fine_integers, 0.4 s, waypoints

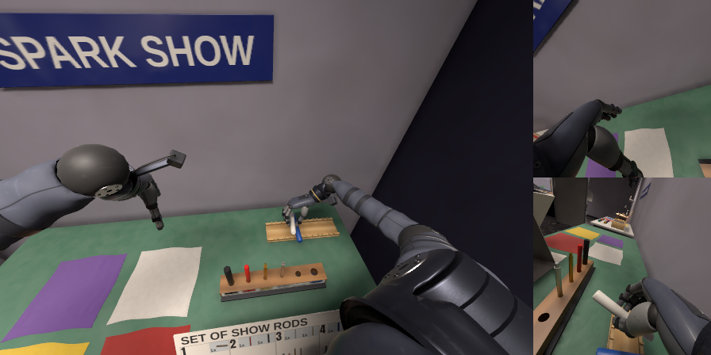R 446 -357 938, -19 33 -92, 59 79 16, 14, tips 15 34 125, 22 63 124, 3 62 123, -13 71 122, -27 72 110. L 517 48 1204, 0 0 -100, -100 0 0, 96, tips 15 12 123, 21 -106 124, 4 -106 125, -13 -107 122, -28 -104 102. Base. Head -30 40. Camera 124 -43 1551, 66 -39 -64, -50 -86 0
44551,-35718,93837,-8562,-26917,-3763,1381,1525,3372,12520,2184,6293,12386,345,6214,12261,-1294,7073,12171,-2732,7232,10963,51745,4752,120387,22212,-22211,-5,9600,1506,1198,12309,2109,-10567,12423,399,-10621,12529,-1253,-10687,12155,-2815,-10439,10221,0,0,0,-5290,6988

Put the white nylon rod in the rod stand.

41497,-35766,95774,-9659,-22303,-6754,13,1588,4698,12159,2207,5765,12296,390,5626,12000,-1292,7079,12168,-2726,7250,10963,51752,4760,120381,22213,-22214,-6,9600,1506,1197,12310,2109,-10567,12423,399,-10621,12529,-1253,-10687,12156,-2815,-10439,10221,0,-1,1,-5290,6988
